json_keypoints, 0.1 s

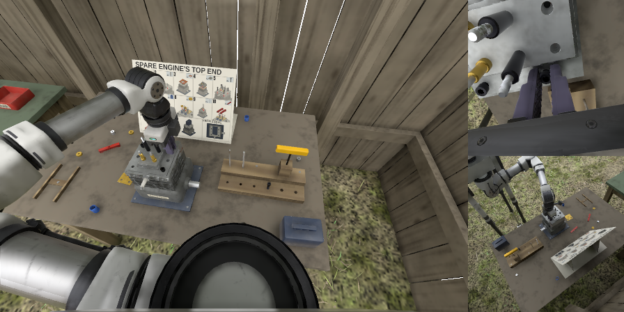R 634 195 196, 0 0 -100, 99 -16 0, 12. Base. Head 0 54. Camera 242 0 694, 59 0 -81, 0 -100 0
{"arm": {"points": [634.5, 195.4, 316.0, 618.4, 197.8, 196.1, 650.0, 192.7, 196.0]}, "base": [0.0, 0.0, 0.000], "head": [0.000, 0.944]}

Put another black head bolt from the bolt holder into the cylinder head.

{"arm": {"points": [635.3, 196.3, 313.0, 612.1, 199.8, 193.0, 658.4, 192.5, 193.0]}, "base": [0.0, 0.2, 0.000]}
